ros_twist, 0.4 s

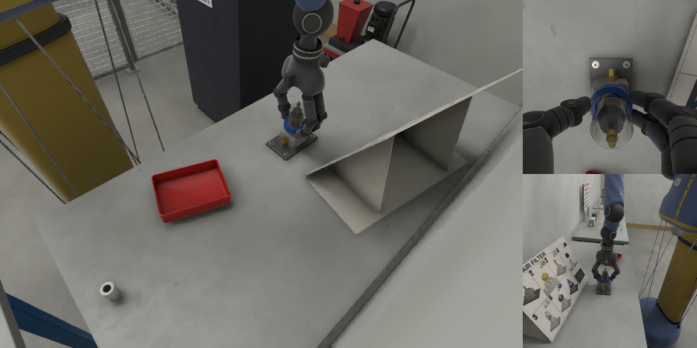R 660 197 78, 0 0 -100, 93 -37 0, 49, tips 0 -36 176, 15 35 178, -15 36 178. Camera 854 -369 590, -28 56 -78, 87 49 4

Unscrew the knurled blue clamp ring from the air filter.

twist: {linear: {x: 0.001, y: 0.001, z: 0.000}, angular: {x: 0.00, y: 0.00, z: 0.01}}
gripper: {position: 0.056}
thumb: {thumb_x: 0.000, thumb_y: -0.051, thumb_z: 0.012}
index: {index_x: 0.000, index_y: 0.040, index_z: 0.007}
middle: {middle_x: 0.000, middle_y: 0.045, middle_z: 0.009}
